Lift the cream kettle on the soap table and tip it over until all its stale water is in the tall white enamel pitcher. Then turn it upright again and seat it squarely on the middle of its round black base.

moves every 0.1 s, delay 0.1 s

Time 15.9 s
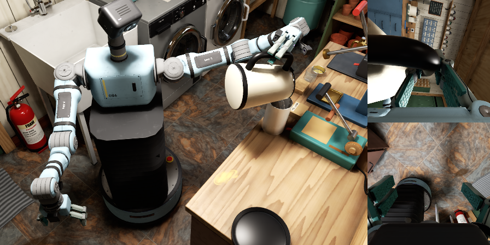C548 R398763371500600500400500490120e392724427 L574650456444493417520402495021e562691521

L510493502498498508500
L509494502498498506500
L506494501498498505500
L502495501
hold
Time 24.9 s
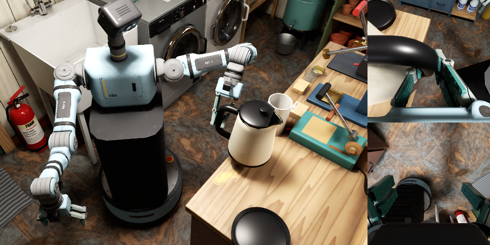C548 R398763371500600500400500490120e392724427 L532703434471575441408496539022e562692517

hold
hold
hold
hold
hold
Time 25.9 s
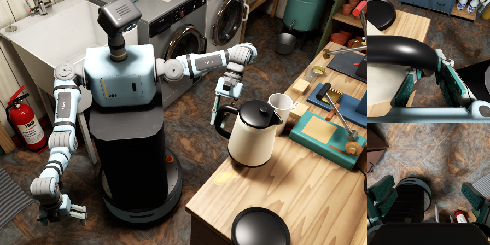C548 R398763371500600500400500490120e392724427 L532703434471575441408496539022e562692517

hold
hold
hold
hold
hold
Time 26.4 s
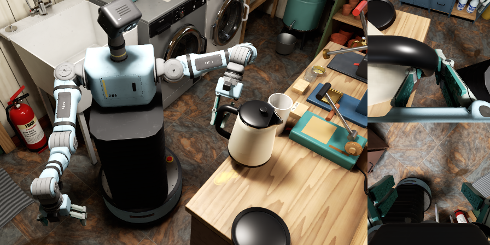C548 R398763371500600500400500490120e392724427 L532703434471575441408496539022e562692517

hold
hold
hold
hold
hold
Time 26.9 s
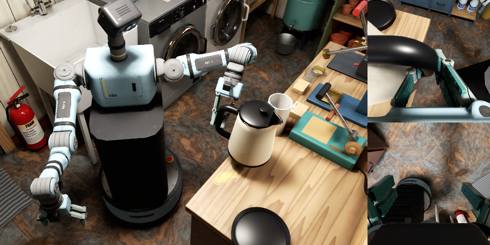C548 R398763371500600500400500490120e392724427 L532703434471575441408496539022e562692517

hold
hold
hold
hold
hold
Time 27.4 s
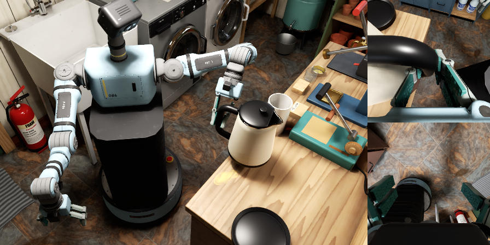C548 R398763371500600500400500490120e392724427 L532703434471575441408496539022e562692517

hold
hold
hold
hold
hold
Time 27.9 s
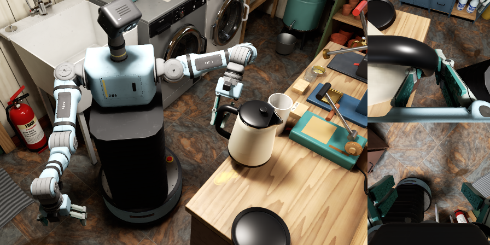C548 R398763371500600500400500490120e392724427 L532703434471575441408496539022e562692517

hold
hold
hold
hold
hold
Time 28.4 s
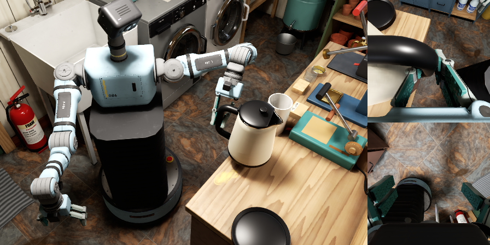C548 R398763371500600500400500490120e392724427 L532703434471575441408496539022e562692517

hold
hold
hold
hold
hold
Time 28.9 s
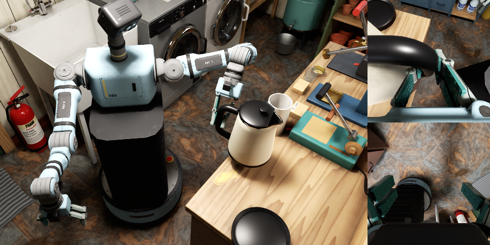C548 R398763371500600500400500490120e392724427 L532703434471575441408496539022e562692517

hold
hold
hold
hold
hold
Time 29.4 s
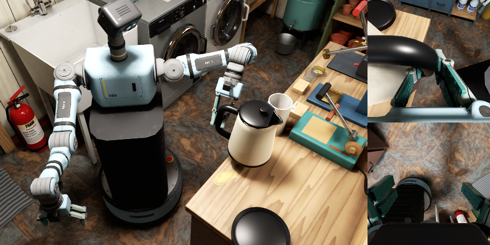C548 R398763371500600500400500490120e392724427 L532703434471575441408496539022e562692517

hold
hold
hold
hold
hold
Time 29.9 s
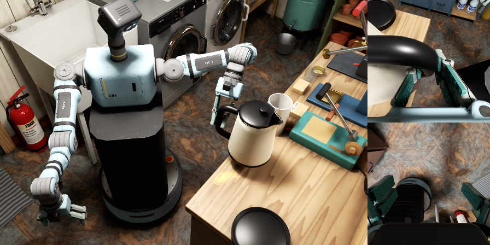C548 R398763371500600500400500490120e392724427 L532703434471575441408496539022e562692517

hold
hold
hold
hold
hold
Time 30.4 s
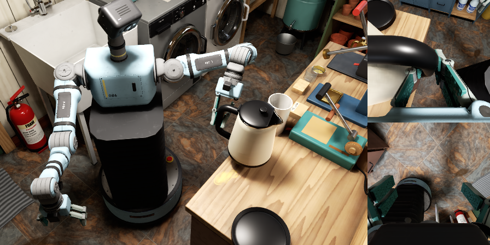C548 R398763371500600500400500490120e392724427 L532703434471575441408496539022e562692517

hold
hold
hold
hold
hold
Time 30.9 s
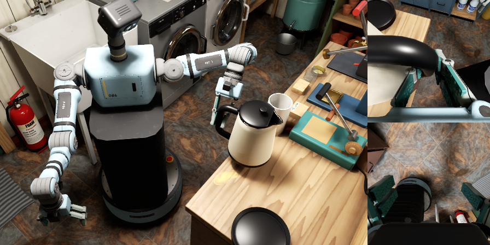C548 R398763371500600500400500490120e392724427 L532703434471575441408496539022e562692517

hold
hold
hold
hold
hold
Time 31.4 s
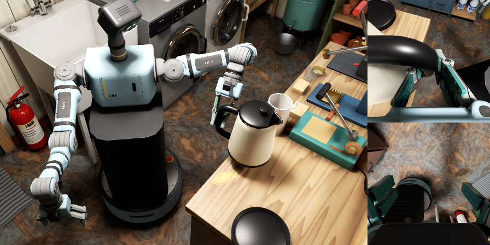C548 R398763371500600500400500490120e392724427 L532703434471575441408496539022e562692517

hold
hold
hold
hold
hold
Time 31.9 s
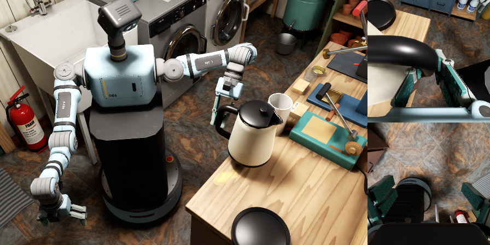C548 R398763371500600500400500490120e392724427 L532703434471575441408496539022e562692517

hold
hold
hold
hold
hold
